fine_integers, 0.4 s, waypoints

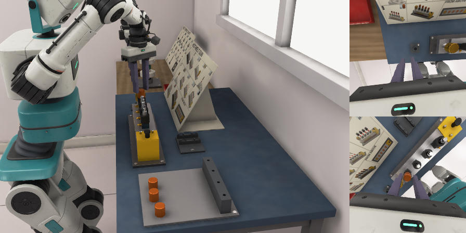R 374 31 165, 0 -1 -100, -83 -56 0, 37. L 353 284 180, 0 0 -100, 7 -100 0, 21. Base. Camera 294 -1216 627, 15 89 -43, 99 -17 -1
37351,3109,16496,27719,-14715,89,3691,35307,28437,17967,31374,1042,20,2062,0,0,0

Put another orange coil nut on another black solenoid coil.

37338,-733,19164,29747,-10123,100,4191,35303,28427,17968,31375,1043,21,2062,-2,4,4
